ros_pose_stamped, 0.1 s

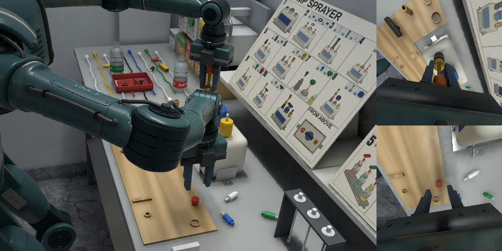R 457 -210 68, 0 -1 -100, 100 2 0, 40. L 578 44 196, 1 1 -100, 73 -68 0, 25. Base. Camera 120 -933 689, 33 80 -50, 94 -35 7
right_pose: {position: {x: 0.4566, y: -0.2096, z: 0.0680}, orientation: {x: 0.701, y: 0.713, z: -0.004, w: 0.003}}
right_gripper: {position: 0.0399}
left_pose: {position: {x: 0.5784, y: 0.0439, z: 0.1962}, orientation: {x: -0.918, y: -0.398, z: -0.008, w: 0.002}}
left_gripper: {position: 0.0247}
base: {forward: 0.0000, left: 0.0000, turn_left: 0.000}

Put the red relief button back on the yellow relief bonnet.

right_pose: {position: {x: 0.4567, y: -0.2100, z: 0.0676}, orientation: {x: 0.701, y: 0.713, z: -0.004, w: 0.002}}
left_pose: {position: {x: 0.5786, y: 0.0438, z: 0.1962}, orientation: {x: -0.906, y: -0.423, z: -0.007, w: 0.003}}
left_gripper: {position: 0.0147}
